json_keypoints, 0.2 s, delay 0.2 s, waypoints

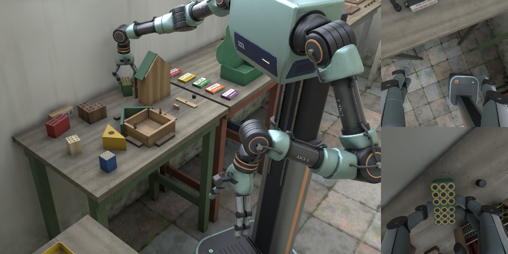R 321 -728 916, 0 0 -100, -98 19 0, 40, tips 0 -29 145, 12 27 146, -12 27 146. L 385 312 1031, 25 0 -97, 0 -100 0, 126, tips 0 75 145, 12 -74 147, -12 -74 147. Base. Camera 816 919 1801, -38 -74 -56, -90 44 3
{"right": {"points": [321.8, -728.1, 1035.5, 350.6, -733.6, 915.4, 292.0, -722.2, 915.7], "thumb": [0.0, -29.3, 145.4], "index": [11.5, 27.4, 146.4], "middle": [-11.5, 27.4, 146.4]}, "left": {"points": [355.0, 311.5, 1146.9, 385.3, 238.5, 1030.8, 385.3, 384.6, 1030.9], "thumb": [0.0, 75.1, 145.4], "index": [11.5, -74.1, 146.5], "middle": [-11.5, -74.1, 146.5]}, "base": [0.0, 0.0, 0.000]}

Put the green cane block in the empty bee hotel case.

{"right": {"points": [324.3, -726.9, 1049.8, 345.9, -731.3, 929.8, 303.3, -722.8, 929.7], "thumb": [0.0, -4.8, 136.1], "index": [11.5, 7.4, 140.0], "middle": [-11.5, 7.4, 140.0]}, "left": {"points": [355.0, 312.4, 1146.7, 385.3, 239.3, 1030.6, 385.4, 385.4, 1030.5]}, "base": [-0.1, -0.1, 0.001]}
